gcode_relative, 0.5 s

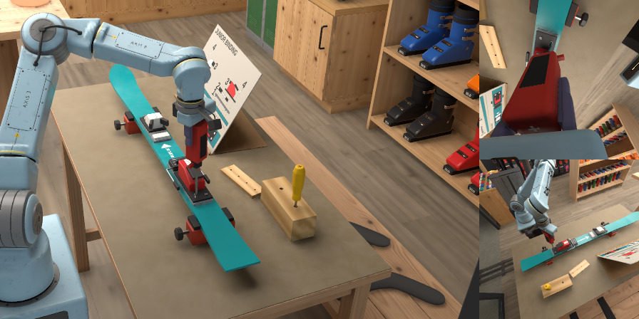R 505 123 267, 1 0 -100, -86 -51 0, 41. Base. Camera 41 -1103 1069, 37 75 -55, 91 -41 5

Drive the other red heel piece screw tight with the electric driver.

G91 G1 X-0.3 Y0.3 Z-3.0 A0.2 B0.1 C-0.4 S31.9
